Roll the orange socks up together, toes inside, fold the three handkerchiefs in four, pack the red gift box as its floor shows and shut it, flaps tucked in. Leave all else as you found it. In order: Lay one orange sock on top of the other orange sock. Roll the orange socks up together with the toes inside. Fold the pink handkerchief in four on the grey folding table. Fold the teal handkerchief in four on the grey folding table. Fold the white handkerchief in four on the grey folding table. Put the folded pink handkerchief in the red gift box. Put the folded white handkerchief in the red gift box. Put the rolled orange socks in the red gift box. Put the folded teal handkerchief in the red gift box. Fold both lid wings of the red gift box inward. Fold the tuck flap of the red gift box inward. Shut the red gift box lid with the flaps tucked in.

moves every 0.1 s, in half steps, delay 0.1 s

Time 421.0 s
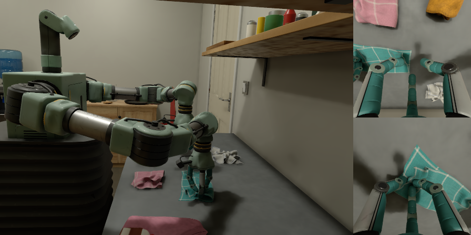C512 R522604446500600500498500600014t500475650i509505647m491505647e482543388 L509582499500600500444500583040t500528646i524486647m476486647e472533558

Rt500488501
Rt500489500
Rt500489500
Rt500489499
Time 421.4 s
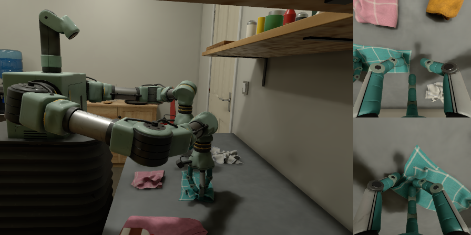C512 R522604446500600500498500600024t500460652i508505646m491505647e482543388 L509582499500600500444500583040t500528646i524486647m476486647e472533558

Rt500489499
Rt500489498
Rt500489498
Rt500489498
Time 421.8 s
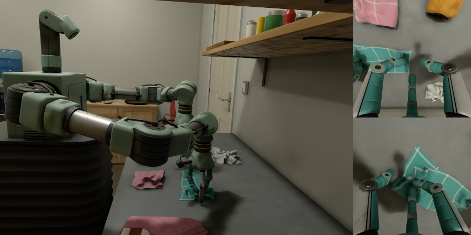C512 R522604446500600500498500600033t500446650i508505646m491505647e482543388 L509582499500600500444500583040t500528646i524486647m476486647e472533558

Rt500489497
R498492501t500490497
R496488502
R495482504
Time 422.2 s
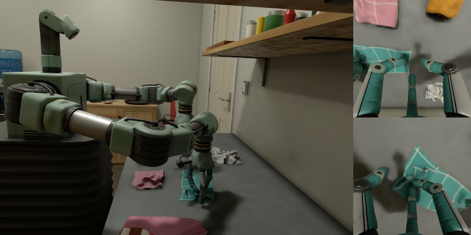C512 R522603446500600500498500600042t500433647i508505646m491505647e482543388 L509582499500600500444500583040t500528646i524486647m476486647e472533558

R495480509t500499500
R495482518
R497490526
R497498530
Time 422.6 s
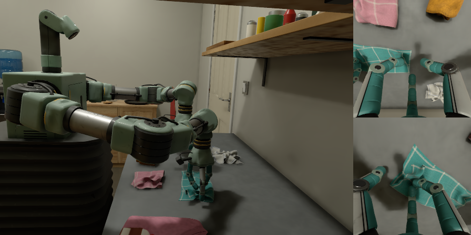C512 R522601448500600500498500600043t500431647i508505646m491505647e482542389 L509582499500600500444500583040t500528646i524486647m476486647e472533558

R498506528
R497512521
R497518512
R498518505
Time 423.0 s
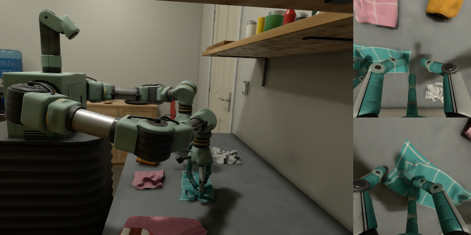C512 R522602452500600500498500600043t500431647i508505646m491505647e483542392 L509582500500600500444500583040t500528646i524486647m476486647e472533558

R498516501
hold
hold
hold
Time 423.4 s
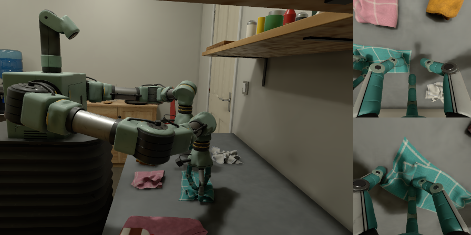C512 R522605452500600500498500600043t500431647i508505646m491505647e483544393 L509582499500600500444500583040t500528646i524486647m476486647e472533558

hold
R499500494499502498500
R500500487
hold
hold
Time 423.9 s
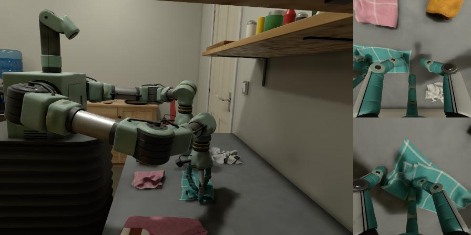C512 R522605452500600500499500600043t500431647i508505646m491505647e483544393 L509582500500600500444500583040t500528646i524486647m476486647e472533558

R497498495
hold
R497498499
hold
hold
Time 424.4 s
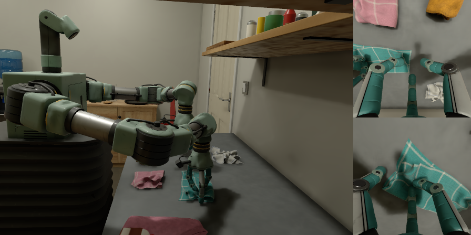C512 R522606450501600500499500600043t500431647i508505646m491505647e483544392 L509582499500600500444500583040t500528646i524486647m476486647e472533558

hold
R498500501
R497502499501500502500
hold
R497502499
hold
R498502501500498500500
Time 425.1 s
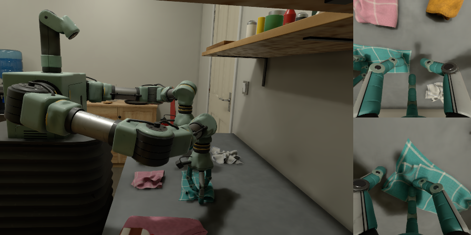C512 R522606450500600500499500600043t500431647i508505646m492505647e483545392 L509582499500600500444500583040t500528646i524486647m476486647e472533558

R498504501
hold
R497504499
R497498499
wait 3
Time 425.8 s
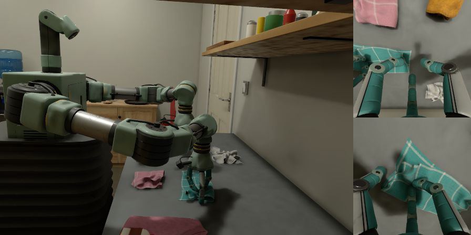C512 R522606451500600500498500600043t500431647i508504646m492504646e483545392 L509582500500600500444500583040t500528646i524486647m476486647e472533558

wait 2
R496498502
R496498506
R495500509
R496500511
hold
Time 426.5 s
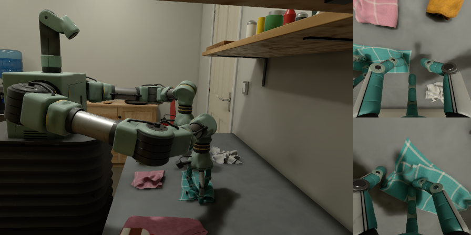C512 R522606451500600500498500600042t500431647i508504646m492504646e483545393 L509582499500600500444500583040t500528646i524486647m476486647e472533558

hold
R497498504
R497498504502500499500
hold
hold
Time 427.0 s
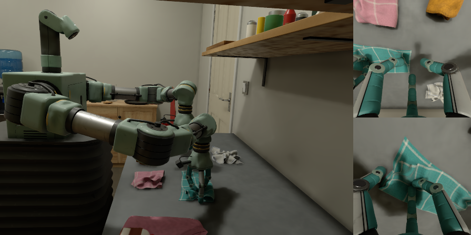C512 R522606452500600500498500600042t500431647i508504646m492504646e483545393 L509582499500600500444500583040t500528646i524486647m476486647e472533558

Rt500503500
Rt500511501
hold
Rt500509500
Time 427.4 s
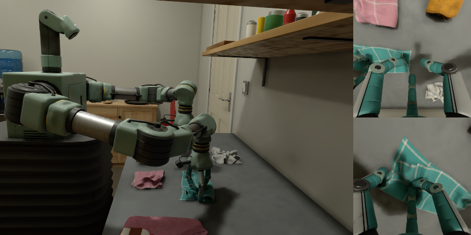C512 R522606452500600501498499600038t500437647i508504646m492504646e483545393 L509582499500600500444500583040t500528646i524486647m476486647e472533558

hold
hold
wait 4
Rt500513500
hold
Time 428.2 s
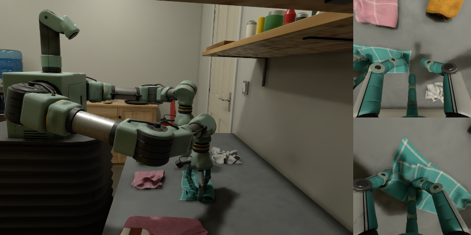C512 R522606452500600501498499600033t500444647i508504646m492504646e483545393 L509582499500600500444500583040t500528646i524486647m476486647e472533558

hold
hold
hold
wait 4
Rt500512500
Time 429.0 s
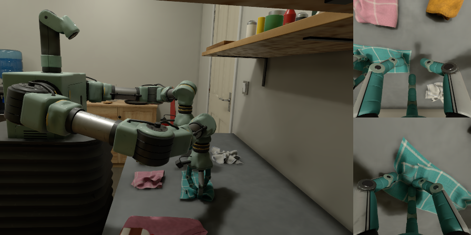C512 R522606452500600501498499600025t500456647i508504646m492504646e483545393 L509582499500600500444500583040t500528646i524486647m476486647e472533558

hold
Rt500512499
R497500499t500513498
Rt500509498
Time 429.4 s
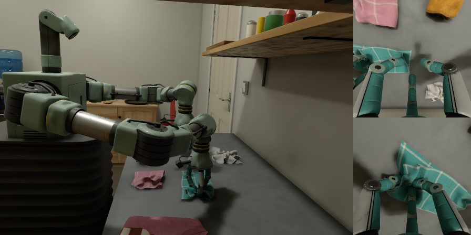C512 R522606452500600501498499600017t500469647i508504646m492504646e483545393 L509582499500600500444500583040t500528646i524486647m476486647e472533558

Rt500500499
Rt500494501
hold
hold
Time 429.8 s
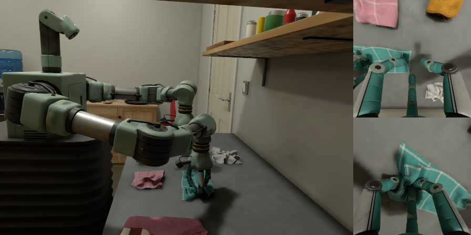C512 R522606452500600501498499600015t500472646i508504646m492504646e483545393 L509582500500600500444500583040t500528646i524486647m476486647e472533558

hold
Rt500507501
hold
Rt500508500
Rt500508499
hold
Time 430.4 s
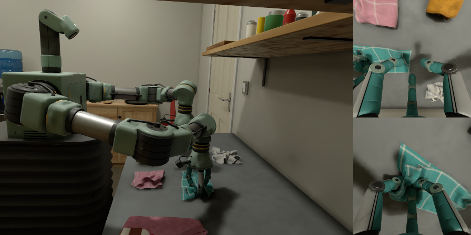C512 R522606452500600500498500600013t500475647i508504646m492505646e483545393 L509581499500600500444500583040t500528646i524486647m476486647e472533558

hold
hold
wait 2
Rt500505500i496498500m504498500
hold
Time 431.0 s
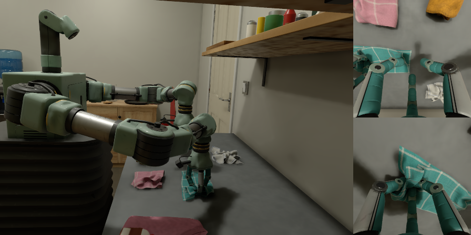C512 R522606452500600500498500600010t500480647i508504646m492505646e483545393 L509582499500600500444500583040t500528646i524486647m476486647e472533558

Rt500506500m504498500
Rt500506500i495498500m505497500
Rt500507500i495498500
Rt500505499i494497499m502499499
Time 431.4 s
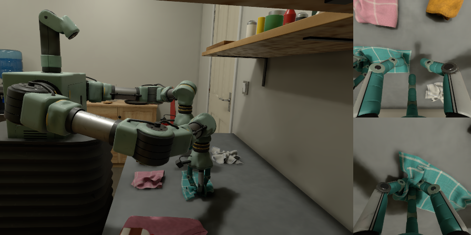C512 R522606452501600501498499600003t500485648i506503648m494503648e483545393 L509582500500600500444500583040t500528646i524486647m476486647e472533558

Rt500508497i493496496m508496496
R497502499t500514493i485491490m517491490
Rt500520489i478487483m524487483
Rt500520489i477487482m525486482
hold
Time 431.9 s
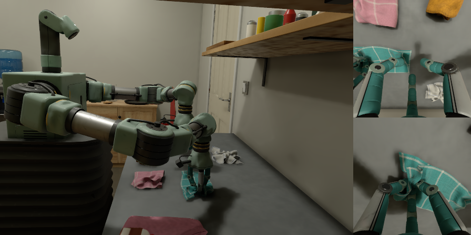C512 R522606452500600501498499600001t500486648i505502648m494502648e483545393 L509582500500600500444500583040t500528646i524486647m476486647e472533558

hold
R497494499m524487482
R496488502
R496478502498500501500
R496468502498498501500
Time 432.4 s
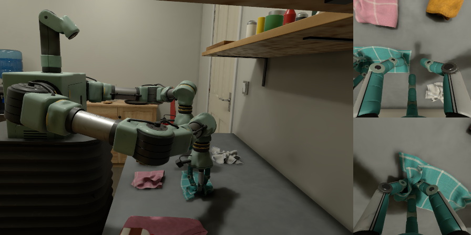C512 R522605452500600501498499600000t500487648i505502648m495502648e483544393 L509582499500600500444500583040t500528646i524486647m476486647e472533558

R498458501
R497452499500496500500
R497448499500494500500
R499446498500492500500
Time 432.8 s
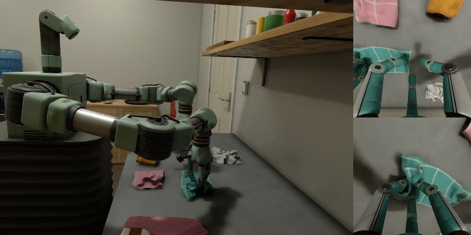C512 R522600453500600500497500600000t500487648i505502648m495502648e484541393 L509582500500600500444500583040t500528646i524486647m476486647e472533558

R499448498500490500500
R501448497500488500500
R500452496500488500500
R500454496500488500500
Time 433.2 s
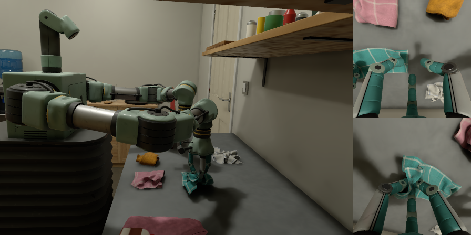C512 R522593452500600500492500600000t500487648i505502648m495502648e484535393 L509582499500600500444500583040t500528646i524486647m476486647e472533558

R500462496500488500500
R501470497
R499480498500494500500
hold
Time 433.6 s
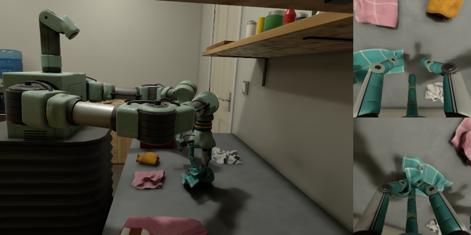C512 R523587452500600500486500599000t500487648i505502648m495502648e484531392 L509582499500600500444500583040t500528646i524486647m476486647e472533558

hold
hold
hold
R498490496499494498500
R499482494498488496500
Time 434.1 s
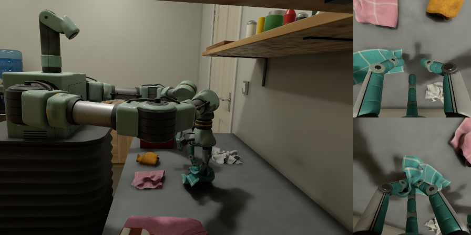C512 R523586452500600500485500599000t500487648i505502648m495502648e484530392 L509582499500600500444500583040t500528646i524486647m476486647e472533558

R502472490499480494500
R503462488499472494500
R505454482500466491500
R506448480500460491500
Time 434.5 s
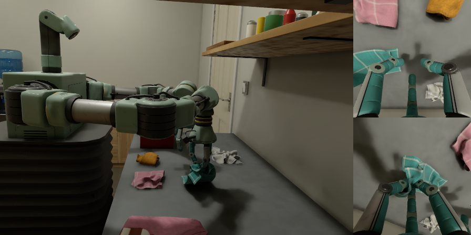C512 R523582450503600500474501597000t500487648i505502648m494502648e484528391 L509582499500600500444500583040t500528646i524486647m476486647e472533558

R506448480499458489500
R506448480498456490500
R506452480498456490500
R505454478496456491500
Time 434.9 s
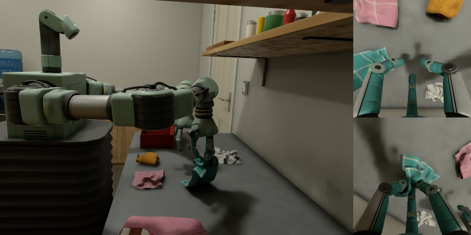C512 R525574447508600500453503588000t500487648i505502648m494502648e483522387 L509582499500600500444500583040t500528646i524486647m476486647e472533558

R505460478496456491500
R505462478496456491500
R507464477496456491500
R506466475495456489500
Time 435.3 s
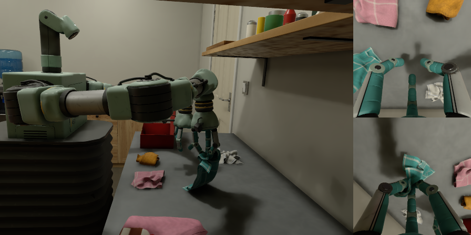C512 R526569444512599501436507577000t500487648i505502648m494502648e481517384 L509582499500600500444500583040t500528646i524486647m476486647e472533558

R504466476493456490500
R504468476493456490500
R505468478492456493500
R507470477492456493500
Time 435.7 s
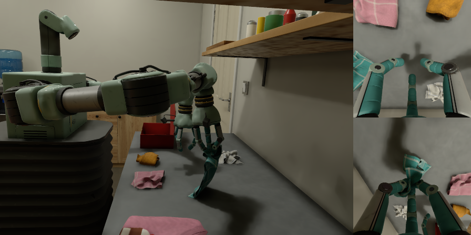C512 R528563440518598501419514557000t500487648i504502648m494502648e479513380 L509582499500600500444500583040t500528646i524486647m476486647e472533558

R507470477492456493500
R506472475491458491500
R504474476491456491500
R504476476489456492500
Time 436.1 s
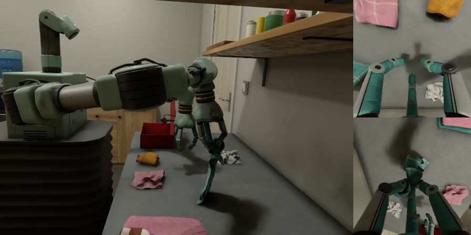C512 R529560437521598501410519539000t500487648i504502648m494502648e477509377 L509582499500600500444500583040t500528646i524486647m476486647e472533558

R504478476489456492500
R506480475490458494500
R505482478490460494500
R506484480490464494500
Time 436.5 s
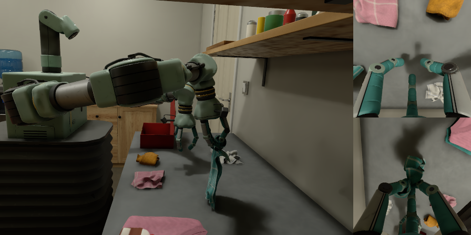C512 R530556432525597502404525513000t500487648i504502648m494502648e475506374 L509582499500600500444500583040t500528646i524486647m476486647e472533558

R503488483491468495500
R500492487494476496500
R498494492496484497500
R498496496
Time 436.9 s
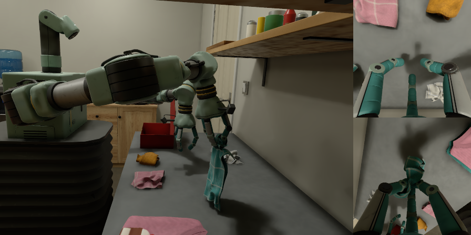C512 R531555430527596502404527496000t500487648i504502648m494502648e474505372 L509582499500600500444500583040t500528646i524486647m476486647e472533558

hold
hold
hold
hold
hold
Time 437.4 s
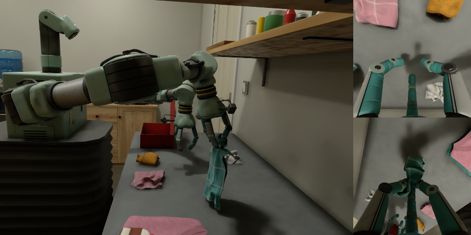C512 R531555429528596502404528493000t500487648i504502648m494502648e473505371 L509582499500600500444500583040t500528646i524486647m476486647e472533558

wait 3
R491500500498500501500
R481506498499500503500
R467514496500500504500
R455522494499500507500
R446528494500500509500
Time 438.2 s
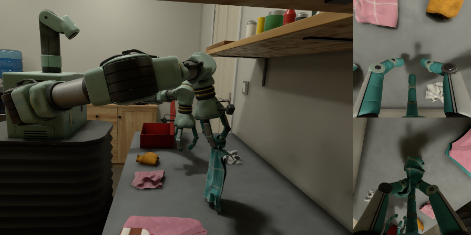C512 R529556429527596502404527493000t500487648i504502648m494502648e473505370 L509582499500600500444500583040t500528646i524486647m476486647e472533558

R440534495499500512500
R438538496499500512500
R438542496499500512500
R439544498499500512500
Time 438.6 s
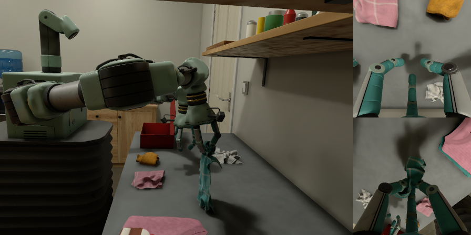C512 R521561428522598501403522493000t500487648i504502648m494502648e472508367 L509582499500600500444500583040t500528646i524486647m476486647e472533558

R441546497501500511500
R441548497501500511500
R441546497500500509500
R441544497498500510500
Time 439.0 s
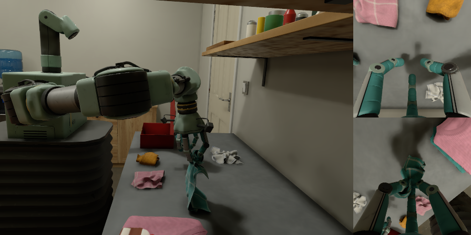C512 R512569427516599501402516493000t500487648i504502648m494502648e470512364 L509582499500600500444500583040t500528646i524486647m476486647e472533558

R439544498498500510500
R438542496499500512500
R437540497500500513500
R436538495500500513500
